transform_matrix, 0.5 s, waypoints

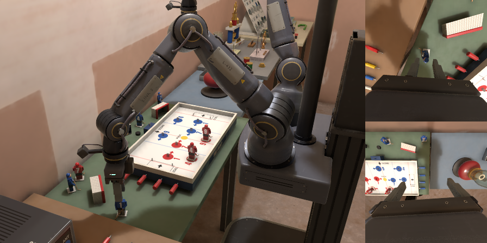R 509 -271 324, 0 0 -100, 7 -100 0, 110. L 426 464 83, 0 0 -100, 37 -93 0, 34. Base. Camera -46 1136 746, 34 -81 -47, -92 -38 0
right matrix: 0.997 0.071 -0.001 0.509 0.071 -0.997 -0.001 -0.271 -0.001 0.001 -1.000 0.324; gripper: 0.110
left matrix: 0.929 0.370 0.000 0.426 0.370 -0.929 -0.002 0.464 -0.001 0.002 -1.000 0.083; gripper: 0.034
base: 0.000 0.000 0.000

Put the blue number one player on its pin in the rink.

right matrix: 0.998 0.069 0.000 0.509 0.069 -0.998 0.001 -0.271 0.000 -0.001 -1.000 0.324
left matrix: 0.934 0.357 -0.001 0.426 0.357 -0.934 -0.002 0.463 -0.002 0.002 -1.000 0.055
